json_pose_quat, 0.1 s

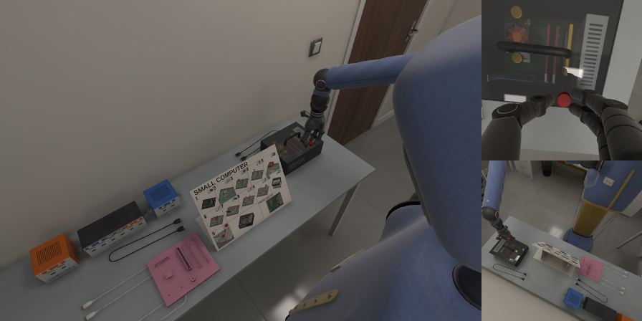R 657 -692 122, 0 0 -100, -4 -100 0, 26, tips 0 -25 177, 15 24 179, -15 24 178. Base. Camera 135 196 1065, 52 -42 -74, -65 -76 -3
{"arm": {"position": [0.657, -0.692, 0.122], "rotation": [0.002, 1.000, -0.019, -0.002], "gripper": 0.026, "thumb": [0.000, -0.025, 0.177], "index": [0.015, 0.024, 0.179], "middle": [-0.015, 0.024, 0.178]}, "base": [0.000, 0.000, 0.000]}

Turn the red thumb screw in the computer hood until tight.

{"arm": {"position": [0.656, -0.693, 0.122], "rotation": [0.002, 0.999, -0.036, -0.002], "gripper": 0.017, "thumb": [0.000, -0.020, 0.177], "index": [0.015, 0.018, 0.178], "middle": [-0.015, 0.019, 0.178]}}
